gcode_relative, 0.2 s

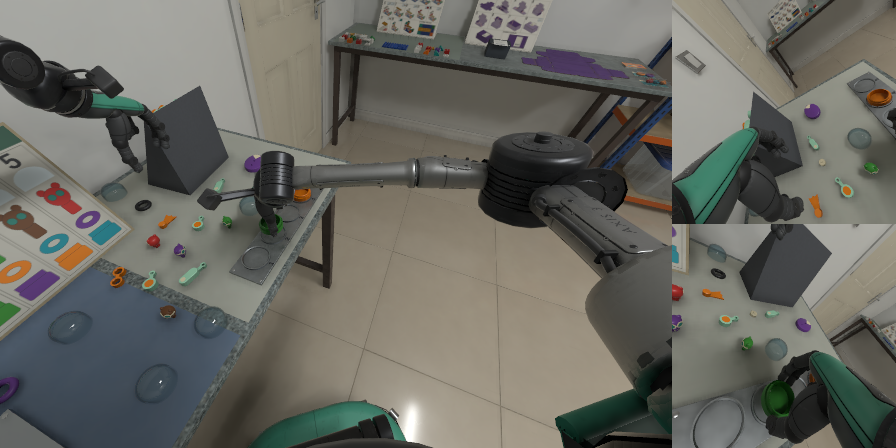R 544 20 52, -1 2 -100, 99 16 -1, 49, tips 15 14 125, 24 77 126, 6 77 125, -10 42 58, -22 41 53. L 645 224 192, 1 1 -100, -94 34 -1, 64, tips 15 -7 124, 24 -86 126, 6 -86 125, -10 -40 66, -21 -39 60. Base. Head -14 42. Camera 135 -20 493, 63 -18 -76, -24 -97 3

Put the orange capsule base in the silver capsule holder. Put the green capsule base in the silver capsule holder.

T1 G91 G1 X-0.7 Y0.4 Z-12.8 A0.0 B0.1 C0.0 S34.0
T2 G91 G1 X0.0 Y0.0 Z0.0 A0.0 B0.0 C0.0 S64.6
